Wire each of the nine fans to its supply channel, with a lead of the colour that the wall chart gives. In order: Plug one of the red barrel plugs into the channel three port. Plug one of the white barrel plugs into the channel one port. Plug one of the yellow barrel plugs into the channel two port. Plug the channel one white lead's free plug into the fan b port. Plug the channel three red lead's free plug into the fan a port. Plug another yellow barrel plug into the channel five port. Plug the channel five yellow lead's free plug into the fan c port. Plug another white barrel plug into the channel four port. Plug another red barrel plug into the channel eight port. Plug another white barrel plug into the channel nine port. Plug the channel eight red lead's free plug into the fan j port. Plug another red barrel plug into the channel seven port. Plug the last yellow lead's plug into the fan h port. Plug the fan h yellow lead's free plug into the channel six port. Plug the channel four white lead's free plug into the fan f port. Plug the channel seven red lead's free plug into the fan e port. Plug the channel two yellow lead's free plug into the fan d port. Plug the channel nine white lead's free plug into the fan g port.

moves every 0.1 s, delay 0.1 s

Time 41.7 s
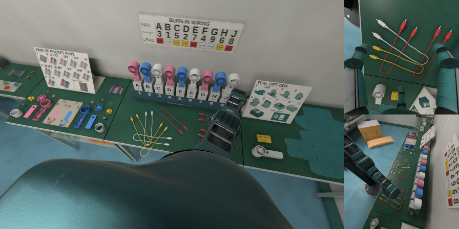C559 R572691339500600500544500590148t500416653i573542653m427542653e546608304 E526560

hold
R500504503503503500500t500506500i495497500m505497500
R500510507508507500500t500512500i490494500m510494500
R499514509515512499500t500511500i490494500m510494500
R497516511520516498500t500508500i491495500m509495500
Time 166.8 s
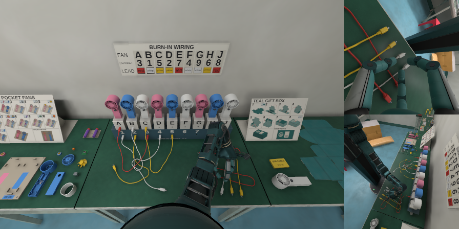C545 R564674315491567426410463478029t500477653i520511652m480512653e525629294 E500546

R500500500500500500500
hold
hold
R498503490
R496508480500501500500
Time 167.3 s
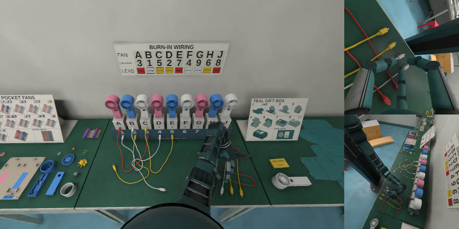C545 R564674314491567426410463478029t500477653i520511652m480512653e525629294 E500546

R495514475500502501500
R496516477
R497516485500501500500
R498514493
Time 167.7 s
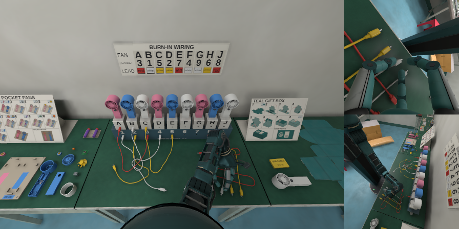C545 R562679306489567426410463479029t500477653i520511652m480512653e523636286 E500546

R499511498
R500508499
hold
Rt500503501i497498501m504498501
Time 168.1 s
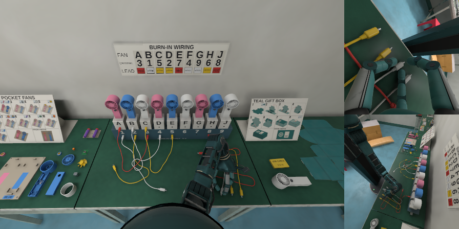C545 R562683304490567426409463480027t500479652i520511652m481511652e522637284 E500546

hold
Rt500503501i496498500m504498500
Rt500499500i498499499
Rt500509495i486492492m514492492
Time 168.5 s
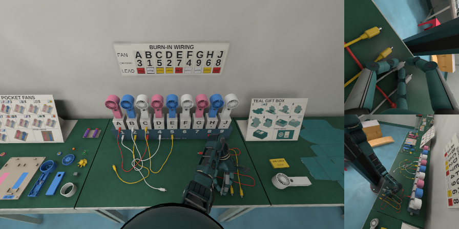C545 R562683304490567426409463479018t500484652i517510653m485508652e522637284 E500546

Rt500518490i476486484m524486484
Rt500524486i471483478m530483476
Rt500517491i487493491m523487484
R500498500t500520488i487493491m526485480
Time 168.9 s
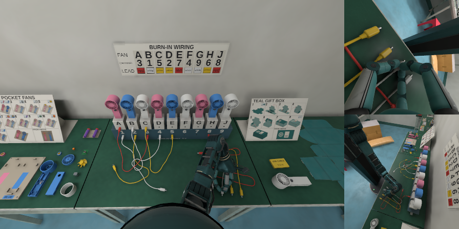C545 R562684304489567426409463480003t500487650i502501644m489506651e522637284 E500546

R500492500t500523486i485491488m529483476
R500485500t500522487i486492490m528483477
R500478500t500517491i492495495m523486483
R500481500m523486483
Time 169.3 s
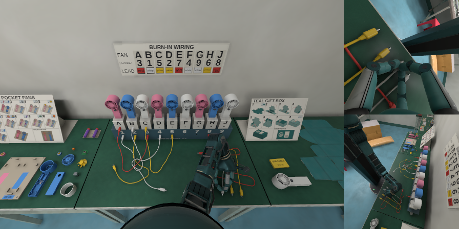C545 R562680303489567426409463479002t500487650i501501644m489506651e522637284 E500546

R500490500t500517490i492495494m523486483
Rt500518490m523485483
Rm523485483
Ri492495494m523485483
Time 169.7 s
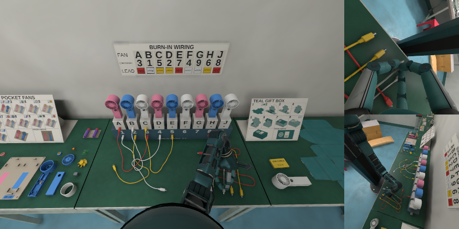C545 R562675303489567426409463479002t500487650i501501644m489507651e522637284 E500546

R500499505502503500500i492495494m523485483
R502497513506508501500i492495494m523485483
R504495522511514502500i492495494m523484483
R505494530515520502500i492494494m523484483
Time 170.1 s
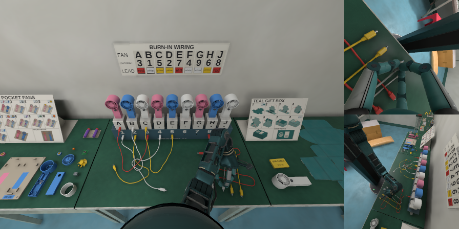C545 R562675307483571432408463484002t500487650i501501644m489507651e524635286 E500546

R505493535516524502500m523484482
R505493536517525502500i492494494m522484482
R504494536516526502500t500520488i489493491m526482479
R504495535515527502500t500523485i486491488m529480475
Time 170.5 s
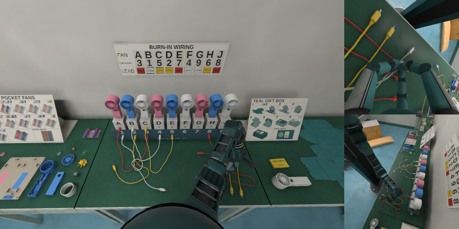C545 R564672323462583460408461508002t500487650i501501644m489507651e532627292 E500546

R503496534513528503500t500526483i483489485m531479471
R502497532512529504500t499523485i485491487m529480474
R502498529510530504500t499524484i485490486m530479473
R502499527508530505500t499525483i483489485m531478471
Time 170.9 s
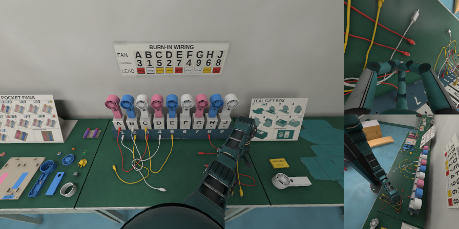C545 R564671338448585495420453537001t500487650i501500644m489506651e540620295 E500546

R502499524507530506500t499520488i489492491m526481478
R503499521507530508500t499518489i491494493m523482480
R504499518506529509500t499518490i492494494m522482482
R506499516505529509500t499517490i492494494m522482482
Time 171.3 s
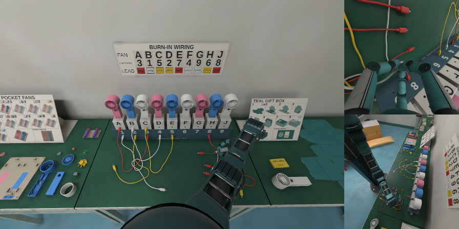C545 R565671349444579527447441561001t500487650i501500644m489507651e544617294 E500546

R507500513504529510500t499517490i492494494m522482482
R507500511504529511500t499517490i492494494m521482482
R507500510504529512500t499518490i492494494m521482482
R507499509503528512500t499518490i493494494m521482482
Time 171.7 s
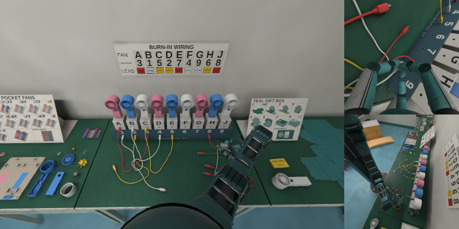C545 R568670355451568555486432572001t500487650i501500644m489507651e547618291 E500546

R507500508502528513500t499518490i493494494m521482482
R507501508502528513500t499518489i493494494m521482481
R506502508502528513500t499518489i493494494m521481481
R506503508502528513500t499518490i493494495m521481482
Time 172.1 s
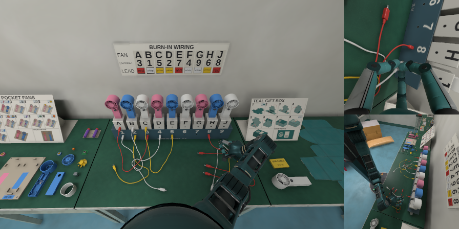C545 R572670360466558574529431567001t500487650i501501644m489507651e547623285 E500546

R506503508502528513500t499518490i493494495m521481482
R505504508501528513500t499518490i493494495m521481482
R504504507501524511500t499518489i493494494m521481481
R503503505501519509500t499518489i493495494m521481481
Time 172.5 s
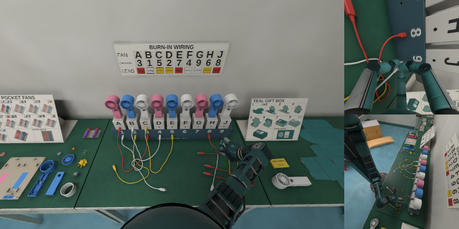C545 R575671363489553584565439546001t500487651i501501644m489507651e543629280 E500546

R502502503501512506500t499518489i493495494m521481481
R501501502501506503500t499518489i494495495m521481481
Rt499518489i494495495m521481481
Rt499518489i494495495m521481481
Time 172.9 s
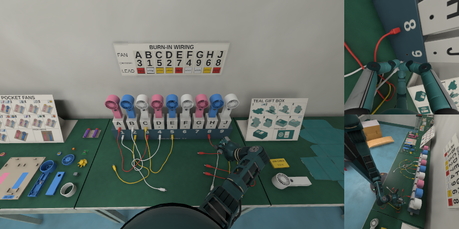C545 R576672365499551586575444534002t500487650i501501644m489507651e540632278 E500546

Rt499518489i494495495m521481481
R500500504500499500500t499518489i494495495m521480481
R500501511t499518489i494495495m521480481
R500502516501499499500t499518489i494495496m521480481
R500501515t499519489i494495496m521480481
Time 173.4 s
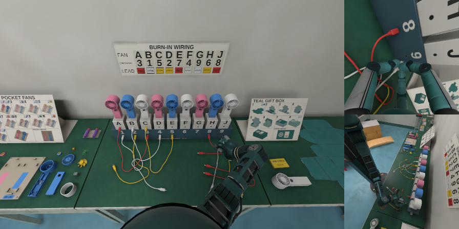C545 R576672368498551586575444535002t500487650i501501644m489506651e541631279 E500546

R499500512t499519489i494495496m521480481
R499500509t499519489i494495496m521480481
R500501506t499519489i494495496m521480481
R501502504t499519489i494495496m521480481
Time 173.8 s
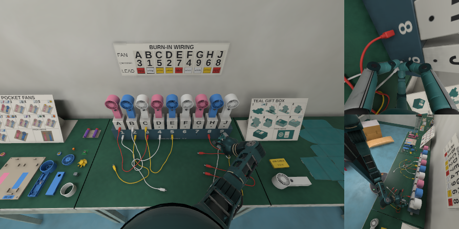C545 R575673373498550587574443535002t500487650i501501644m489507651e543628283 E500546

R500501504t499520488i493494495m523479479
R500500506t499523485i490492492m526477475
R500500507t499525483i487491489m529476471
Rt499527482i486490488m530475469
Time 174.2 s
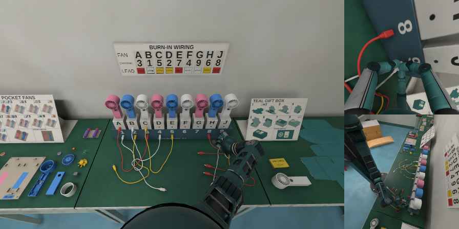C545 R576673374498550586575443535001t500487650i501500644m489506651e543626285 E500546

R500500505t499526482i486490488m530475469
Rt499526482i486490488m530475469
Rt499526482i486490488m530475469
R499500506t499526482i487490489m530475469
R499500508t499526482i487491489m530475469
R499500510t499526482i487491489m530475469
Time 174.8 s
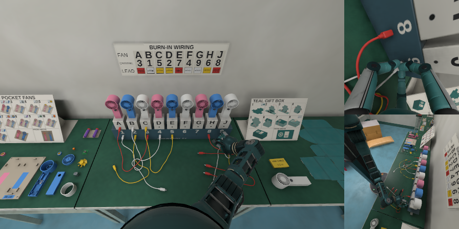C545 R576673375498550586575443535001t500488650i501500643m489506651e544626286 E500546

R499500512t499526482i487491489m530475469
R499501512t499526483i487491490m530475469
R500501511t499525484i488491490m530475469
R500501506i483490485m532481472
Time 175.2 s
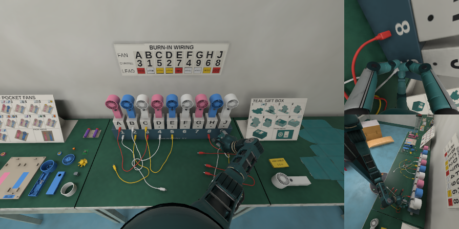C545 R576673377498551586575443535001t500488650i500500643m489506651e544624287 E500546

R500501502
R500501499
R500501497
R499501496
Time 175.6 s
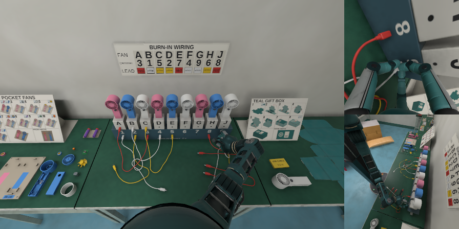C545 R576673375498550586575443535001t500488650i501500643m489506651e544625286 E500546

R500501496
hold
hold
R500500498t500519488i486492489m526485480
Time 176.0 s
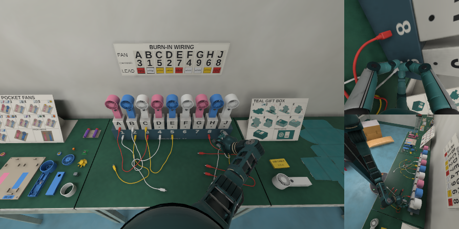C545 R576673375498550587574443535001t500488650i500500643m489506651e543626285 E500546

R500500499t500507497i495497497m510494495
Rt500499500i501500500m499500500
Rt500499500i501501500
R500500500t500499499i502501500m499501499
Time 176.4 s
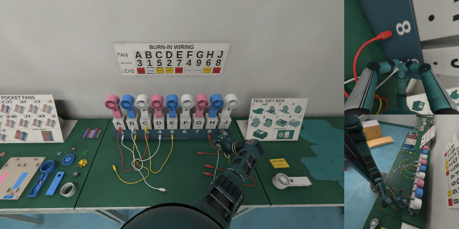C545 R576673375498550587574443535003t500486651i500500644m488507652e544626285 E500546

Rt500498499i503502500m499501499
Rt500495500i507504503m495503500
Rt500493502i511507506m494503501
Ri512507507
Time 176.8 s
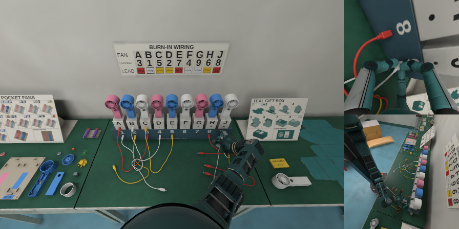C545 R576673375498550587575443535012t500481651i505503645m484509651e543626285 E500546

Rt500498501i510506505
R499499498i507504503
R500497495i505503502
R500493490t500499500i504503502
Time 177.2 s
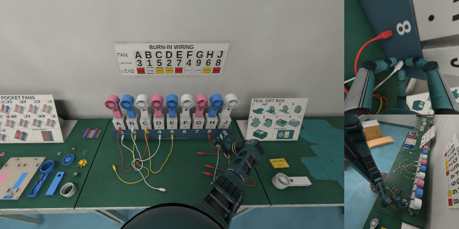C545 R575673374498550587574443535026t500478652i517510651m481511652e543626285 E500546

R500487485
R499486483502495497500
R497492484504488491500
R495497486506481486500
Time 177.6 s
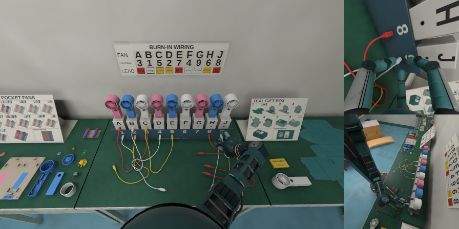C545 R575668368495549587571440537029t500477652i520511653m481511652e542630281 E500546

R493500486507478483500
R491500486508476482500
R490500486508476482500
R490499488508476482500
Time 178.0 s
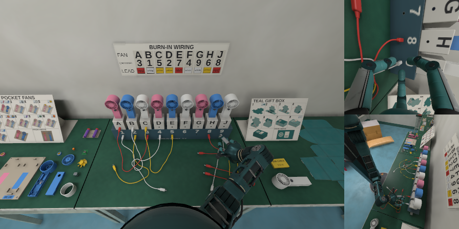C545 R571667362477542588539421548029t500477652i520511653m481511652e541632277 E500546

R490500490508476481500
R490500493507476481500
R489500494507476482500
R489499495507476482500
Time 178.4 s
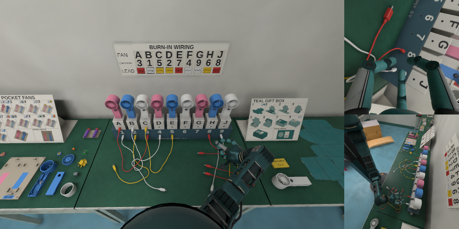C545 R567667358459542581498411545029t500477652i520511653m481511652e540633276 E500546

R489500496508475482500
R489500497508475482500
R489500497507476482500
R489500497507476482500
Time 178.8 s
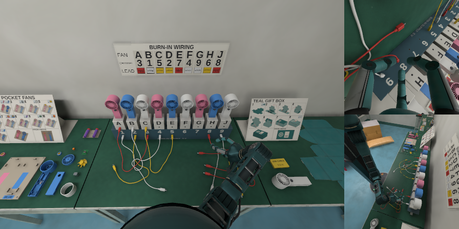C545 R562667356443546568461412527029t500477652i520511653m481511652e539633277 E500546

R489500497507476482500
R489500498507476482500
R489501498507476482500
R489502498507475483500
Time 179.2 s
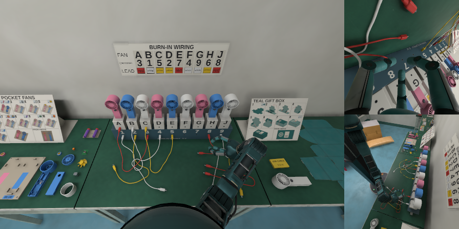C545 R557668354435557551434425499029t500477652i520511653m481511652e537633279 E500546

R490502499507475483500
R490503500507476482500
R489504500507476482500
R489504500507476483500
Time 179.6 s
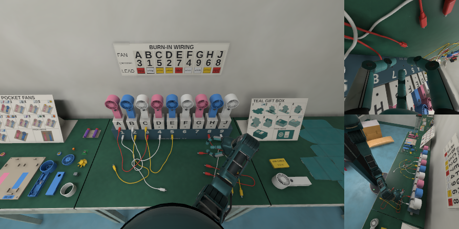C545 R552669353437570533423446466029t500477652i520511653m481511652e534635280 E500546

R489504500507476483500
R490504500506478485500
R493504500505483488500
R495503501503489492500
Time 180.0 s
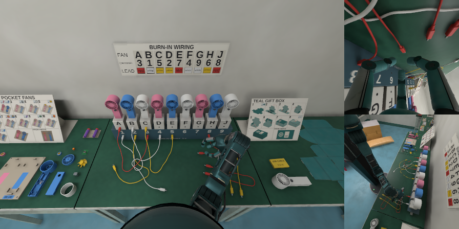C545 R549671353445581520429468437029t500477652i520511653m481511652e529636280 E500546

hold
hold
hold
R497506500502499505500
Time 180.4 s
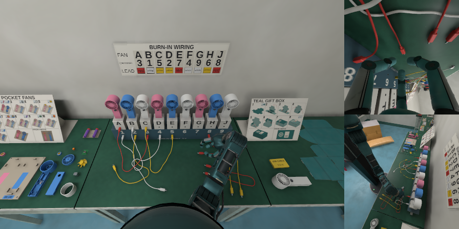C545 R548672353448584518432473432029t500477652i520511653m481511652e528637280 E500546

R494512501503499510500
R494517500504499514500
R495519501504498514500
R496519501503499510500
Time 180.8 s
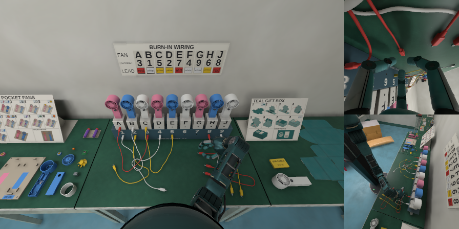C545 R545677353436574520439466429029t500477652i520511653m481511652e529637278 E500546

R498517501502500505500
R499512499
R499507499
Rt500500501
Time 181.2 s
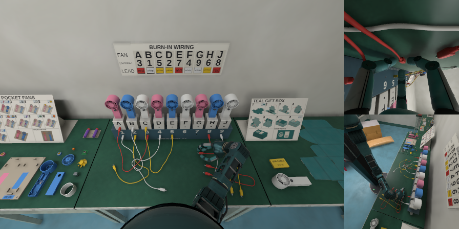C545 R544683354431569522442464427028t500478652i520511653m481511652e531636278 E500546

hold
Rt500499501
R499504499t500503501i496498500m504498500
Rt500504500
Rt500504500i496498500m504498500
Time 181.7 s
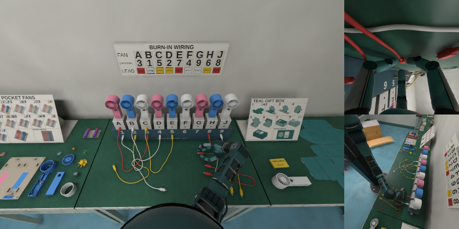C545 R544683354431569522441464427026t500480652i519511652m481511652e531637278 E500546

Rt500500501i499499500m501499500
Rt500511495i485492492m515491492
Rt500521488i473484481m527484481
R499498499t500523486i471483478m528484479
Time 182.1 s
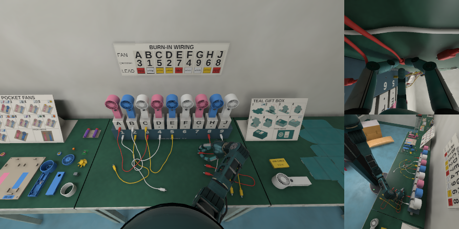C545 R544683354431569522441464427013t500485651i513508651m488507651e531637278 E500546

R500492500t500517491i479488486m511494493
R500485500i478487485
R500478500t500519490i476486483m510494493
R500481500t500519489m511494492
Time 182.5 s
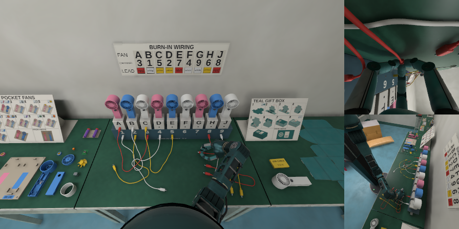C545 R544680353431569522441464428001t500487651i512507651m499500644e531637278 E500546

R500490500
hold
hold
R503494501500506501500
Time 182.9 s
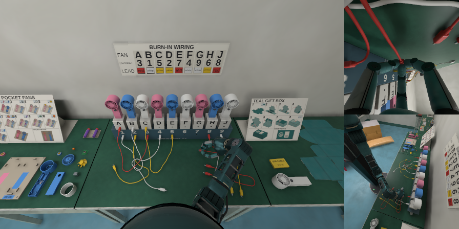C545 R544675353431569521441464428001t500487651i511507651m500500644e531636278 E500546

R507488501501514501500
R513485501501521501500
R518483501502526502500
R522482502502529502500
